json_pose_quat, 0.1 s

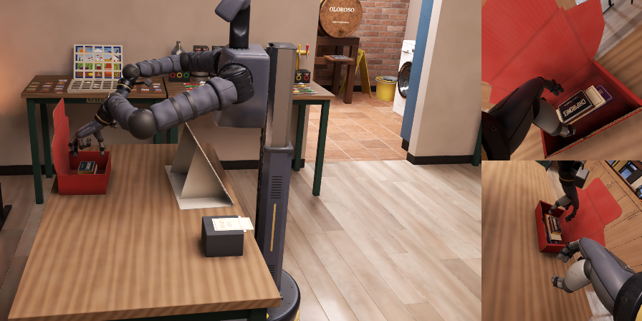R 516 -183 164, 2 3 -100, 51 86 4, 37, tips 15 21 124, 24 73 125, 6 74 125, -10 40 66, -22 39 60. L 588 53 118, -1 0 -100, -100 -4 1, 79, tips 15 0 124, 24 -94 126, 7 -94 126, -10 -40 61, -22 -40 55. Base. Camera 197 1906 790, -9 -93 -35, -100 7 5
{"right": {"position": [0.516, -0.183, 0.164], "rotation": [0.007, 0.264, 0.964, 0.019], "gripper": 0.037, "thumb": [0.015, 0.021, 0.124], "index": [0.024, 0.073, 0.125], "middle": [0.006, 0.074, 0.125], "ring": [-0.010, 0.040, 0.066], "little": [-0.022, 0.039, 0.060]}, "left": {"position": [0.588, 0.053, 0.118], "rotation": [0.006, 0.721, -0.693, -0.005], "gripper": 0.079, "thumb": [0.015, 0.000, 0.124], "index": [0.024, -0.094, 0.126], "middle": [0.007, -0.094, 0.126], "ring": [-0.010, -0.040, 0.061], "little": [-0.022, -0.040, 0.055]}, "base": [0.000, 0.000, 0.000]}

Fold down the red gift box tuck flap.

{"right": {"position": [0.538, -0.147, 0.191], "rotation": [0.032, 0.326, 0.944, 0.052], "gripper": 0.038, "ring": [-0.011, 0.040, 0.066], "little": [-0.021, 0.039, 0.060]}, "left": {"position": [0.584, 0.078, 0.135], "rotation": [0.019, 0.681, -0.732, -0.007], "gripper": 0.080, "thumb": [0.015, 0.001, 0.124], "index": [0.023, -0.094, 0.126], "middle": [0.006, -0.094, 0.126], "ring": [-0.010, -0.040, 0.062], "little": [-0.021, -0.039, 0.058]}}
